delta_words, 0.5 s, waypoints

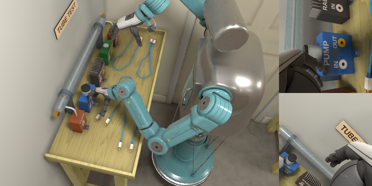R -19 691 750, 0 100 0, -98 0 21, 96, tips 15 -12 123, 21 106 124, 4 106 125. L -158 999 625, -44 81 -38, 65 -1 -76, 78, tips 15 12 123, 22 -97 127, 3 -65 113. Base. Camera 1108, 4 81 58, 100 -5 0

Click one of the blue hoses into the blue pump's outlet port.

R left 1 tipaway 0 L left 2 up 1 near 1 tipaway 0 close 6t500500500i492488495m503521462 B500500500
